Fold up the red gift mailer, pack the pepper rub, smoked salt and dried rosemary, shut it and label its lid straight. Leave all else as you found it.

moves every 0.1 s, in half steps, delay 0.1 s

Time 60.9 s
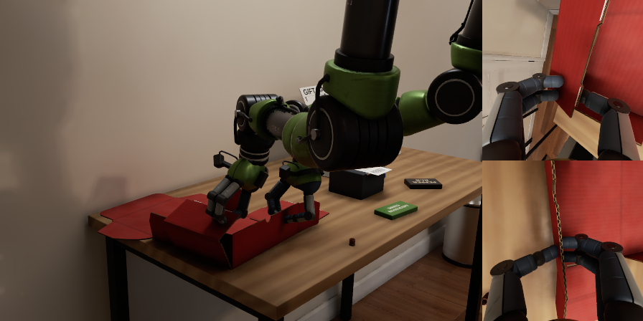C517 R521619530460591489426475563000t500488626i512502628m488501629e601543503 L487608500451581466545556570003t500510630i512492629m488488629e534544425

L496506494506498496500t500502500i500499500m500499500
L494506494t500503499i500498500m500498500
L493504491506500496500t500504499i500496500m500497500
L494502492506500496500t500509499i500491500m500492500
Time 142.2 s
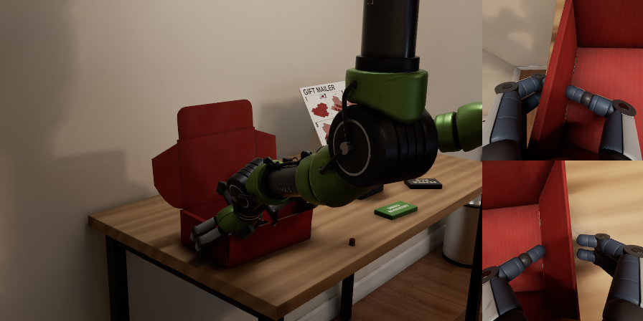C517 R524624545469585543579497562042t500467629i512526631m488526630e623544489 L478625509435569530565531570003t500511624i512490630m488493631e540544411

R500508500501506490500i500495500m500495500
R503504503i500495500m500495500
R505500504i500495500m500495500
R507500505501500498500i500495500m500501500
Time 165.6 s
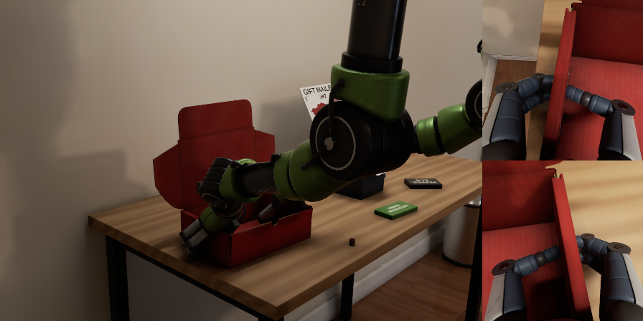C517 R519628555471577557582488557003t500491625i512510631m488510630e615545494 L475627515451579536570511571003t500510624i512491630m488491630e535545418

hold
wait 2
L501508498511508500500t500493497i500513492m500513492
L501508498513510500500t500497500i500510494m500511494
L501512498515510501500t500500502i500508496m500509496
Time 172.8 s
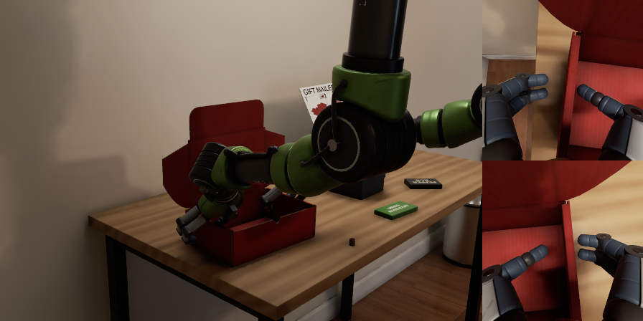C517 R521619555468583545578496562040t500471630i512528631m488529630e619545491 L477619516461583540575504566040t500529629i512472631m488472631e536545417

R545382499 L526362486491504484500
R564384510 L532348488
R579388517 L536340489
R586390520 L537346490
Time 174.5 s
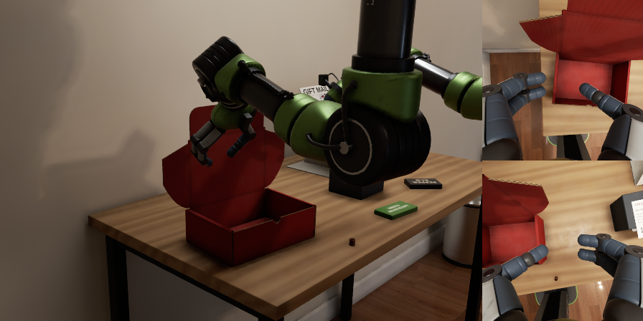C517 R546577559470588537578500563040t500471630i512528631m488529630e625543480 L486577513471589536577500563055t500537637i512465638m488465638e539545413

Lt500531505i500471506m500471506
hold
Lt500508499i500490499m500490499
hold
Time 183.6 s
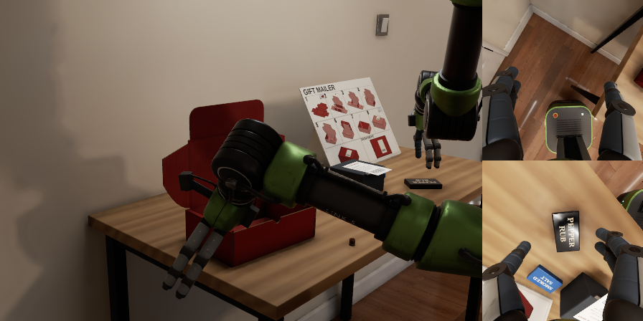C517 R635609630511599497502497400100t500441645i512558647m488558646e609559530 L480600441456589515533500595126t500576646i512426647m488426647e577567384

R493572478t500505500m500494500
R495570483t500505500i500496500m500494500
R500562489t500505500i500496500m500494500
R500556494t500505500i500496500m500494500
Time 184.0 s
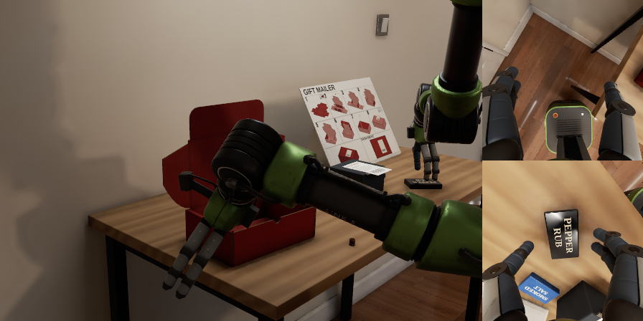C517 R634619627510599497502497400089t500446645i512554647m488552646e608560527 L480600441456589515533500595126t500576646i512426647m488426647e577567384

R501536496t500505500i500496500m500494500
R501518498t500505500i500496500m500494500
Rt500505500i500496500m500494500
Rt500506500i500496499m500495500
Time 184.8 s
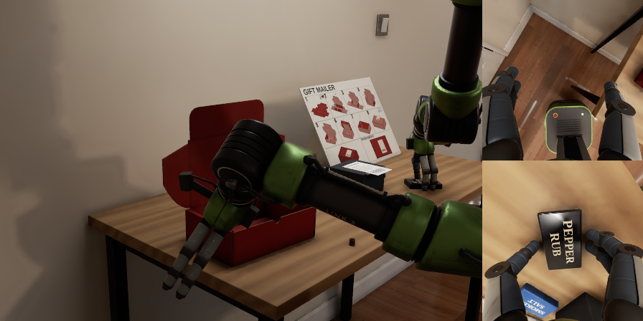C517 R634626627510599498502498400070t500456645i512543647m488543646e608560527 L480600441456589516533500595126t500576646i512426647m488426647e577567384

Rt500506500i500495500m500495500
Ri500495500
Rt500505500i500495500m500495500
Rt500505501i500495500m500495501
Ri500495500
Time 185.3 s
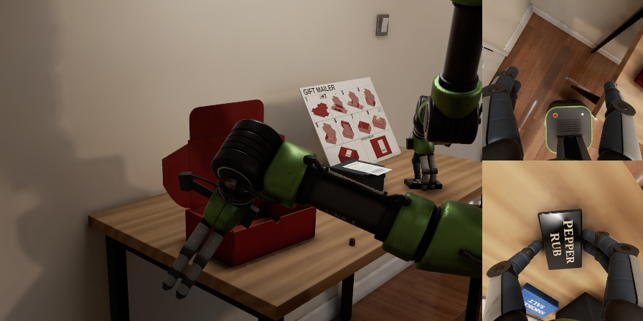C517 R634626627510599498502498400061t500460645i512536647m488540646e608560527 L480600441456589516533500595126t500576646i512426647m488426647e577567384

Rt500505500i500495500m500495500
Rt500505500i500499500m500499500
Ri500497500m500497500
Rt500513498i500490498m500491499
Rt500521495i500483496m500485497
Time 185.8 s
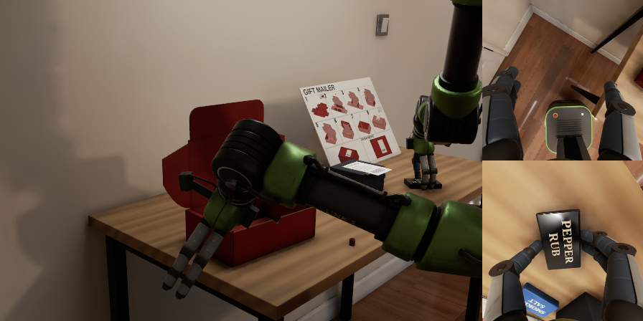C517 R634626627510600498502498400057t500461646i512534647m488538646e608560527 L480600441456589515533500595126t500576646i512426647m488426647e577567384

Rt500522494i500482495m500484497
Rt500523494i500479495m500486498
Rt500522495
Rm500486498
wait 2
R500474494
R498444489
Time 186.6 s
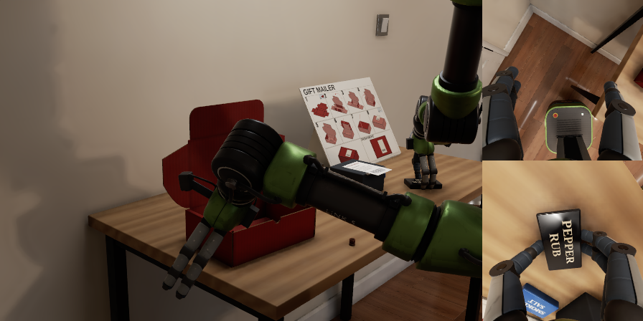C517 R634626627510599498502498400052t500464645i512533646m488534646e608560527 L480600441456589515533500595126t500576646i512426647m488426647e577567384

R480416472496490501500
R460406446490480503500
R436408418486468504500
R419414397483460505500
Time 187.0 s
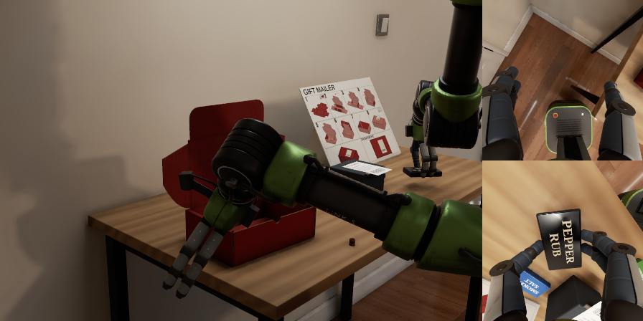C517 R630614622509599496508495400052t500464645i512533646m488534646e607561524 L480600441456589515533500595126t500576646i512426647m488426647e577567384

R410420388481454506500
R405426384481452506500
R399434384483450507500
R392446386485448505500
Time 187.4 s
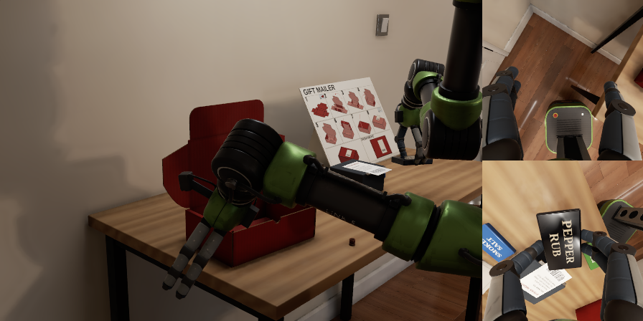C517 R615601604509599489533486406052t500464645i512533646m488534646e603565513 L480600441456589515533500595126t500576646i512426647m488426647e577567384

R382460391490442505500
R375474397495436507500
R369486401500432506500
R366494406504430508500
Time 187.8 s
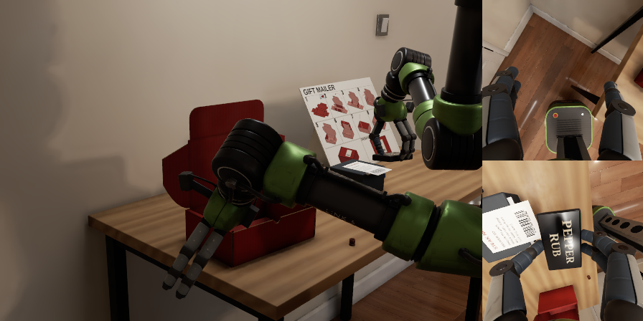C517 R595595587511599488562484423052t500464645i512533646m488534646e600567501 L480600441456589515533500595126t500576646i512426647m488426647e577567384

R363500407504430508500
R362502409506430508500
R362502409506430508500
R364502410506430508500
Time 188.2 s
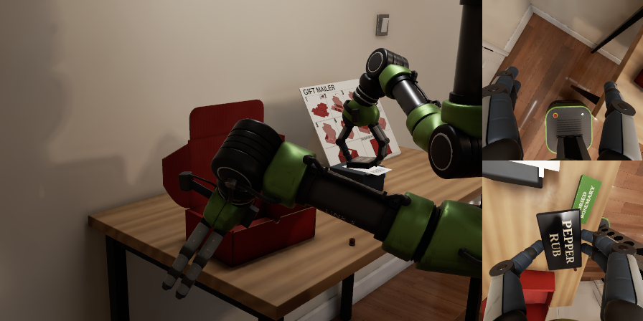C517 R573595572512599495587488453052t500464645i512533646m488534646e601567489 L480600441456589515533500595126t500576646i512426647m488426647e577567384

R364502410504430508500
R364502410503430510500
R364504410503430510500
R364504410505430510500
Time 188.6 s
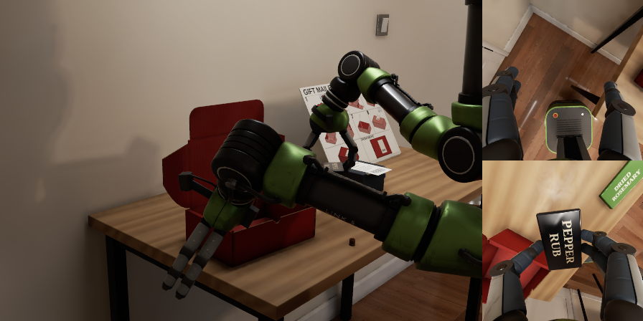C517 R550595558509600502599492490052t500464645i512533646m488534646e604567485 L480600441456589515533500595126t500576646i512426647m488426647e577567384

R364502410506430508500
R364502410506432508500
R362502409504432508500
R365506412504432508500
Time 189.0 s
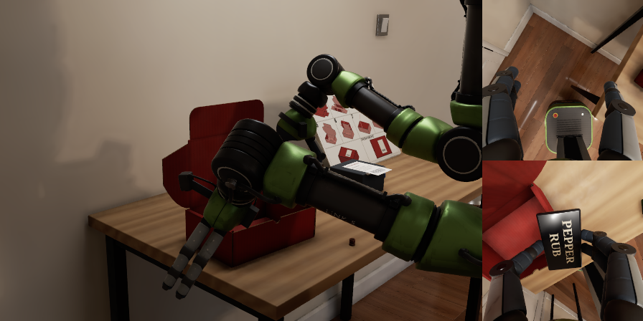C517 R528596544503600508596494529052t500464645i512533646m488534646e604567489 L480600441456589515533500595126t500576646i512426647m488426647e577567384

R379526422504438508500
R401552433502448507500
R436580454500466506500
R466600475501482504500
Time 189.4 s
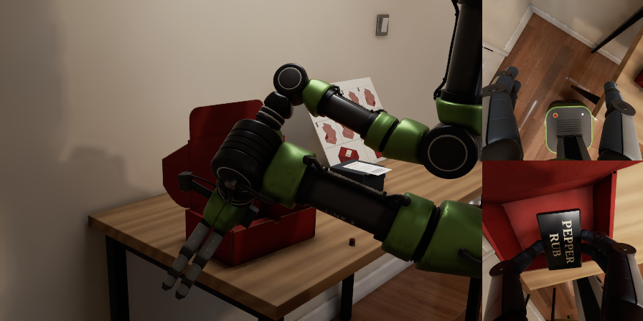C517 R508601531497599510581496559052t500464645i512533646m488534646e597567494 L480600441456589515533500595126t500576646i512426647m488426647e577567384

R489608490
R497606497
R501584498
R501560498
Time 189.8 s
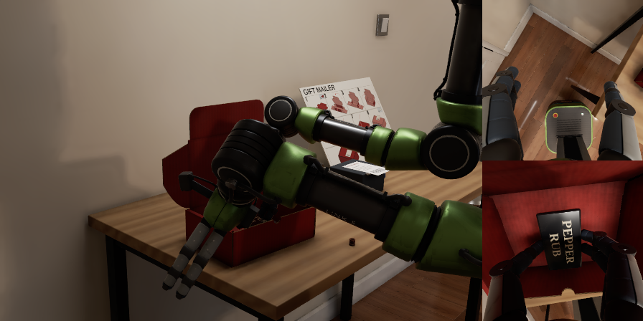C517 R505619530496599510578497563052t500464645i512533646m488534646e597567494 L480600441456589516533500595126t500576646i512426647m488426647e577567384

R503534499
hold
R502504501
hold
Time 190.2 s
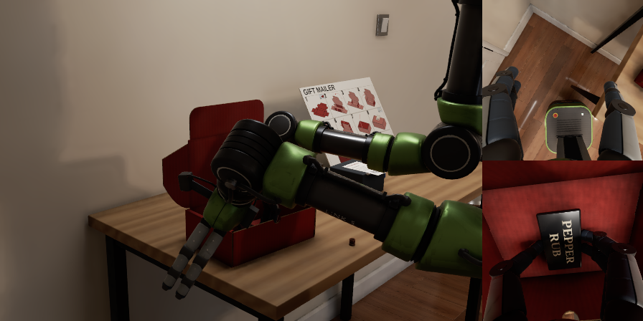C517 R505625529495599510578497563052t500464645i512533646m488534646e598567494 L480600441456589516533500595126t500576646i512426647m488426647e577567384

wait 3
Rt500511498i500489498m500493499
Rt500501500i500499500m500499500
Rt500499500i500501500m500501500
Rt500498500i500503500m500503500
Rt500497500i500503500m500504500
Rt500492500i500509500m500508500
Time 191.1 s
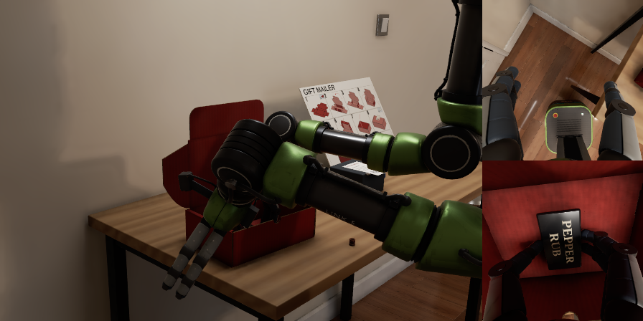C517 R505625530495599510578497563057t500462645i512536647m488536646e598567494 L480600441456589516533500595126t500576646i512426647m488426647e577567384

hold
Rt500496501i500506500
Ri500502500
hold
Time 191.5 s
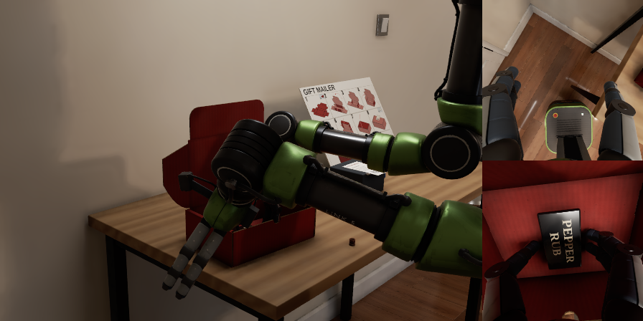C517 R505625530495599510578497563071t500455645i512544647m488543646e598567494 L480600441456589516533500595126t500576646i512426647m488426647e577567384

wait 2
R501466498t500492500i500508500m500508501
R501434498t500486500i500514500m500514501
R503408499m500513500
R503402499
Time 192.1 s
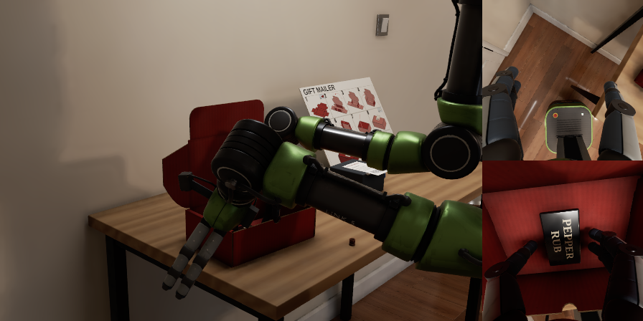C517 R505621530495599510578497563085t500449646i512550647m488550647e598567494 L480600441456589516533500595126t500576646i512426647m488426647e577567384

R503400499
R509404505500504500500
R544430532501520503500t500499500
R585458566504542508500
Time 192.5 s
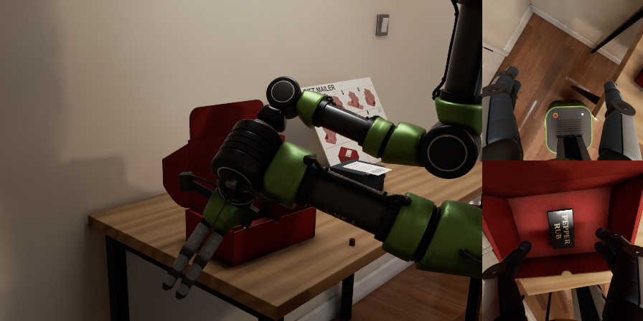C517 R505604530495599511578497562099t500442646i512557647m488558647e596567495 L480600441456589516533500595126t500576646i512426647m488426647e577567384

R617478590507556511500
R628486600510564514500
R632488601510566514500
R631490603510566514500
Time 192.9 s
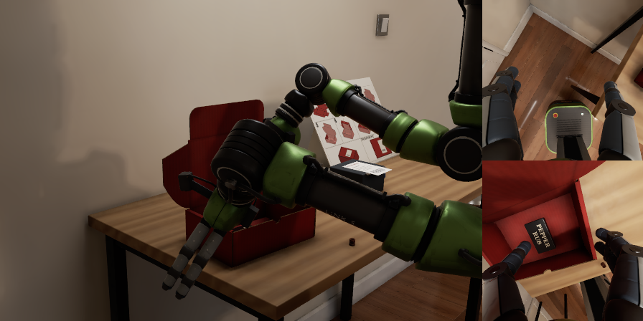C517 R521599542493599515592501539100t500441646i512557647m488558647e605567488 L480600441456589516533499595126t500576646i512426647m488426647e577567384

R627492608511566512500
R623494613509564510500
R616494621502560505500
R610496628494554498500
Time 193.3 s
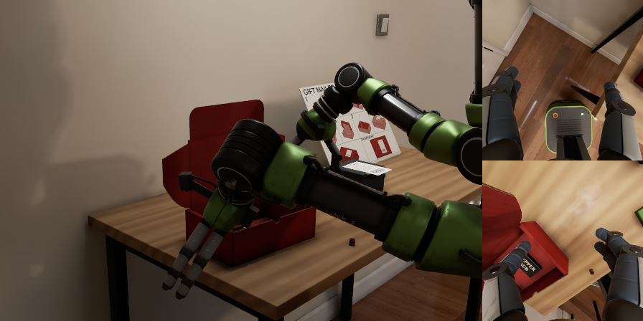C517 R542597560492597522600508503100t500441646i512557647m488558647e609565478 L480600441456589516533499595126t500576646i512426647m488426647e577567384

R603498636489550494500
R599500641486548493500
R596500644484546492500
R593500645484546492500
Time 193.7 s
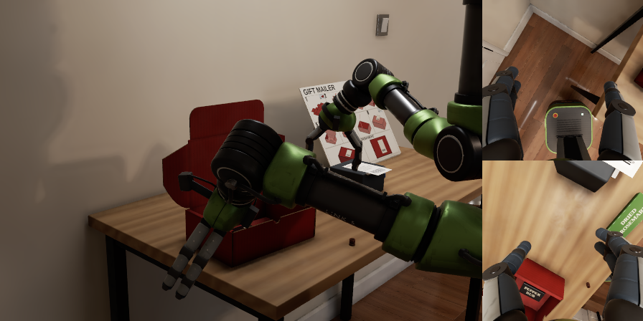C517 R559597582499598518596506473100t500441646i512557647m488558647e601567488 L480600441456589516533499595126t500576646i512426647m488426647e577567384

R593500645484546492500
R593500645484546492500
R591502644484546492500
R591506644484544492500
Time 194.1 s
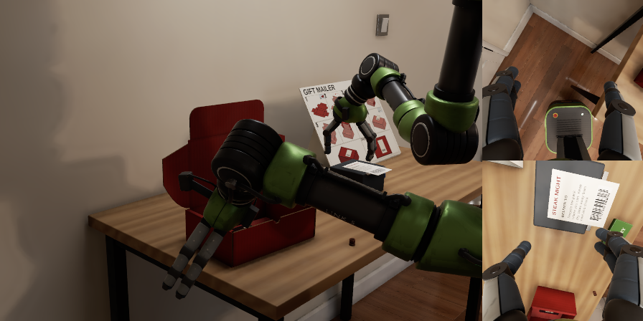C517 R574598605506600507586499449100t500441646i512557647m488558647e597565510 L480600441456589516533499595126t500576646i512426647m488426647e577567384

R588518641491540495500
R584534635501534498500
R578552627511526500500
R571562616515520499500
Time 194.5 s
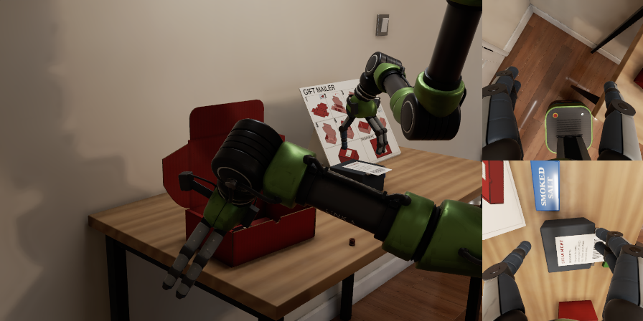C517 R589601629509600498571492430100t500441646i512557647m488558647e599558532 L480600442456589516533500595126t500576646i512426647m488426647e577567384

R550548581515514499500
hold
hold
hold
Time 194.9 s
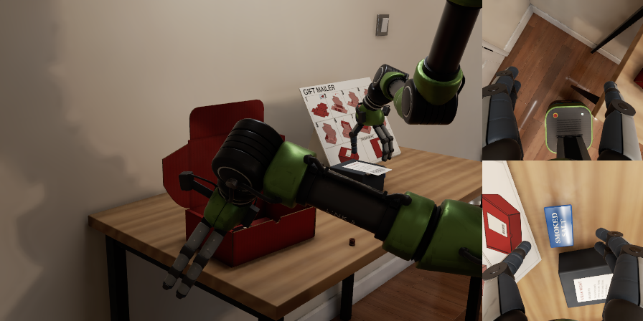C517 R598609644509600503564497424100t500441646i512557647m488558647e601553542 L480600442456589515533500595126t500576646i512426647m488426647e577567384

hold
hold
R503528503t500504500i500496500m500495500
R506558508501498498500
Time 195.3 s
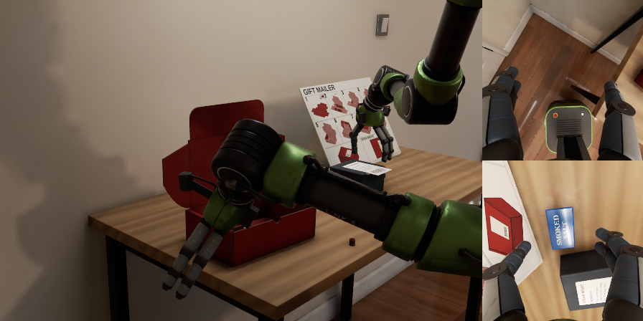C517 R598609645509599505564498423100t500441646i512557647m488558647e601553542 L480600441456589515533500595126t500576646i512426647m488426647e577567384

R506574508t500504500i500495500m500495500
R504572506t500504500i500495500m500495500
R504564501t500504500i500495500m500495500
R503552499t500504500i500495500m500495500
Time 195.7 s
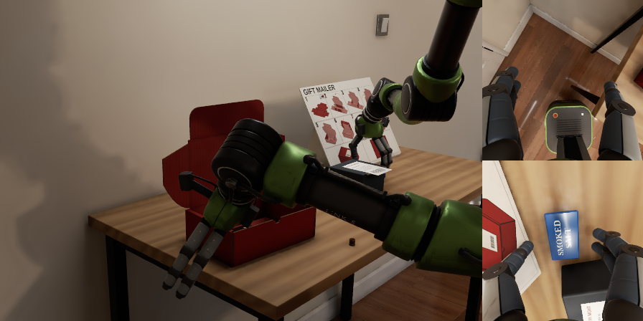C517 R598620646510599504565497424090t500445646i512552647m488552647e602551545 L480600441456589515533500595126t500576646i512426647m488426647e577567384

R503534497t500504500i500495500m500495500
R501516496500500500500t500504500i500495500m500495500
Rt500505500i500495500m500495500
Ri500495500m500495500
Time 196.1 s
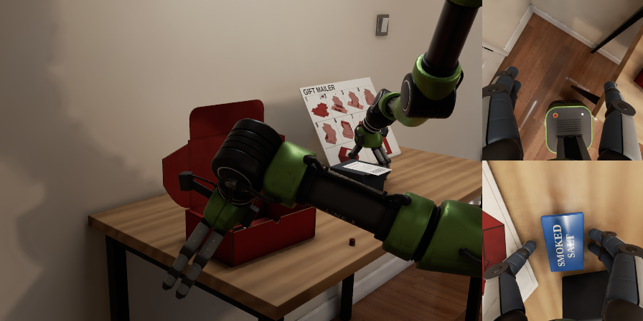C517 R599626646510599505565498424080t500449645i512546647m488546646e602550546 L480600441456589516533500595126t500576646i512426647m488426647e577567384

Rt500505500i500495500m500495500
Rt500505500i500495500m500495500
R502506494t500506500i500495500m500495500
Ri500495500m500495500
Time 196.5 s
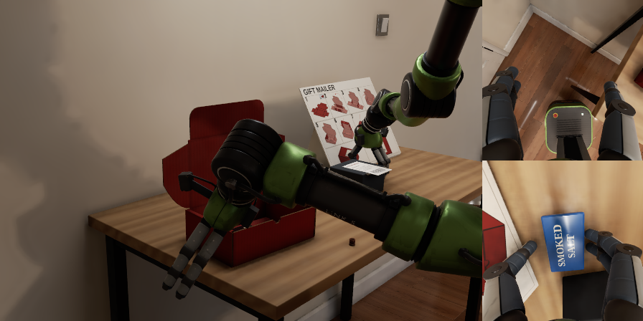C517 R598626647510599505565498424074t500451645i512541647m488543646e602550546 L480600441456589515533500595126t500576646i512426647m488426647e577567384

Rt500506500i500495500m500495500
Ri500495500m500495501
Rt500506501i500495500m500500501
Rt500506501i500495500
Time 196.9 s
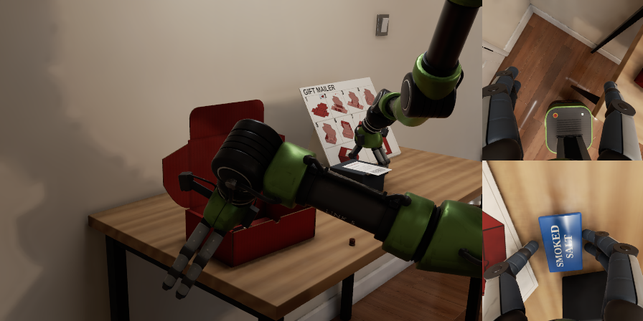C517 R599626647510599505565498424068t500454645i512536647m488541646e602550546 L480600441456589516533500595126t500576646i512426647m488426647e577567384

Ri500495500
Rt500505500i500495500
Ri500494500
Rt500505500i500494500
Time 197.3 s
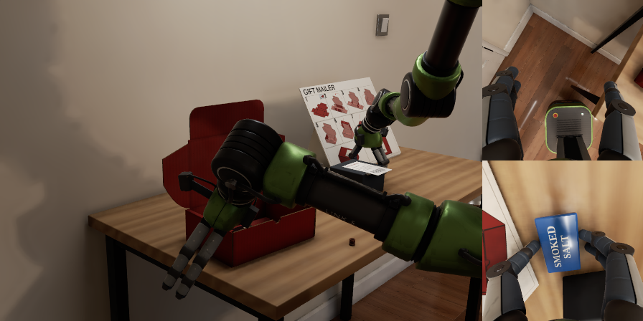C517 R598626647510599505565498424063t500456646i512531647m488542647e602550546 L480600441456589515533500595126t500576646i512426647m488426647e577567384

Rt500501500i500499500
Rt500509499i500494498m500494499
Rt500518497i500488496m500487498
Rt500525495i500483495m500482497
Rt500523496i500482495m500488499
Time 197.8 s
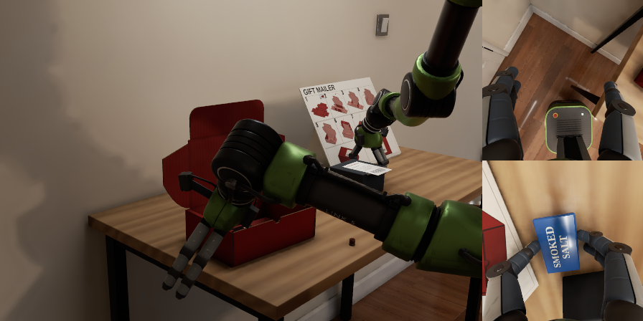C517 R598626647510599505565498424057t500459645i512529647m488538646e602550546 L480600441456589515533500595126t500576646i512426647m488426647e577567384

Rt500523496i500476494m500488499
hold
Rm500489498
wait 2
R502476494
R505446493498498499500
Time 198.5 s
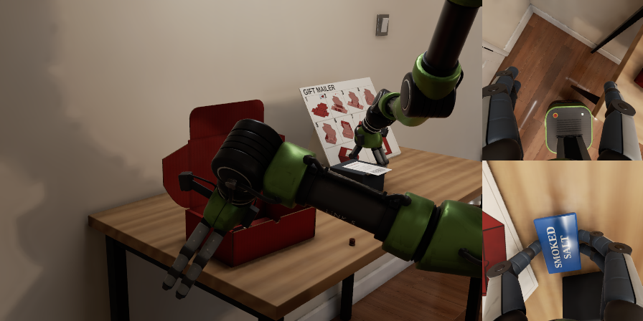C517 R599626647510599505565497424052t500461644i512529647m488531646e602550546 L480600441456589515533500595126t500576646i512426647m488426647e577567384

R515410495500488500500
R525390488498476499500
R530384464496460501500
R521392435494450500500
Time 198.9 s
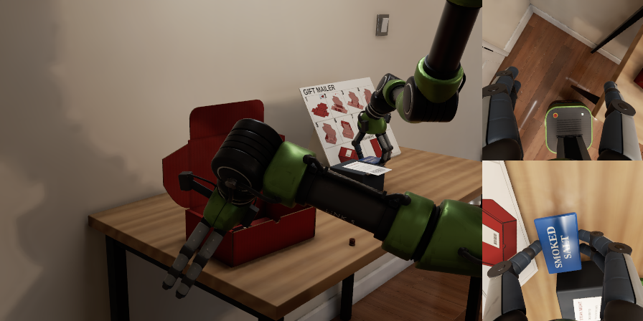C517 R601613645510599505571497429052t500461645i512530647m488532646e603552544 L480600441456589515533500595126t500576646i512426647m488426647e577567384

R490424403492454499500
R457456381490462499500
R435482365488470498500
R426490360486472497500
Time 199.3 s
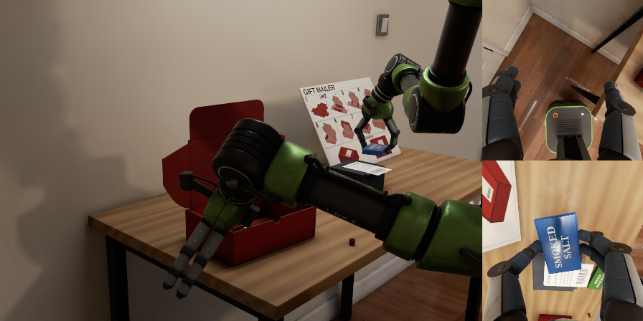C517 R599601630509599504586494449052t500461645i512530647m488532646e603557536 L480600441456589515533500595126t500576646i512426647m488426647e577567384

R423494356486474497500
R423494356488474498500
R423496356488476498500
R423496358488476498500
